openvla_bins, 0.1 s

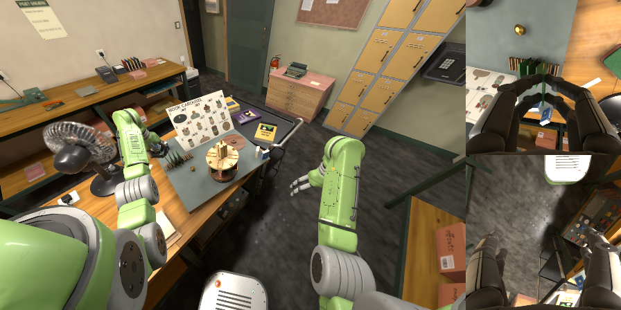R 319 156 635, 0 67 74, -98 -13 12, 126, tips 18 -74 147, 18 74 147, -18 74 147, -18 -74 147. L -374 -10 814, 13 50 86, -73 64 -26, 0, tips 19 7 146, 18 -7 146, -18 -7 146, -18 8 146. Base. Head 10 48. Camera 792, 0 -67 -75

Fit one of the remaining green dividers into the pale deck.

128 128 128 128 128 128 255 128 128 128 128 128 128 128 128 128 128 128 128 137 127 116 139 125 131 0 128 128 128 128 128 128 128 128 128 128 128 128 128 128 128 128 128
